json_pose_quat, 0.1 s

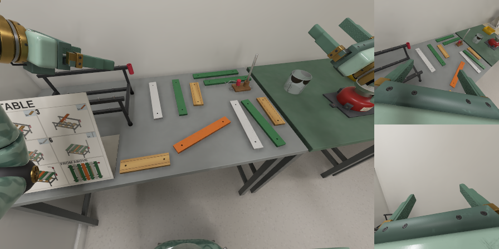R 562 -371 397, 88 38 29, 40 -92 -2, 110. L 520 209 357, 69 -45 -57, -55 -83 0, 110. Base. Camera 162 -3 539, 63 -3 -78, -4 -100 0
{"right": {"position": [0.562, -0.371, 0.397], "rotation": [0.173, -0.583, -0.112, -0.786], "gripper": 0.110}, "left": {"position": [0.520, 0.209, 0.357], "rotation": [0.133, 0.848, -0.257, 0.444], "gripper": 0.110}, "base": [0.000, 0.000, 0.000]}

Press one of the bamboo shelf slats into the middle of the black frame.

{"right": {"position": [0.576, -0.430, 0.321], "rotation": [0.096, -0.693, -0.013, -0.714]}, "left": {"rotation": [0.132, 0.848, -0.257, 0.444]}}
